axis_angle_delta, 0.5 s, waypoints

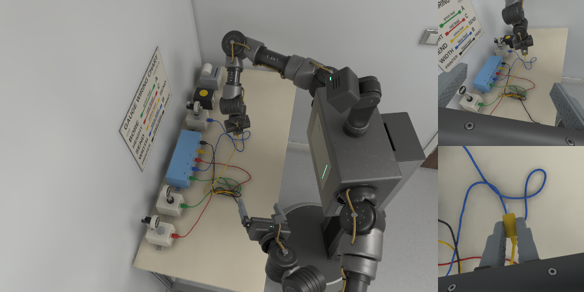R 403 -344 948, 3 -21 -98, -98 -20 1, 15. L 359 191 1330, 17 -92 -36, -90 0 -43, 110. Base. Camera 415 605 2345, 5 -53 -85, -100 4 -8

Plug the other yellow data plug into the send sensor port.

right position: 2.0 -14.9 -1.4; rotation: -0.07 -0.19 0.98 34.6; gripper: 0.0
left position: 0.0 0.0 0.0
base: 0.0 0.0 0.0
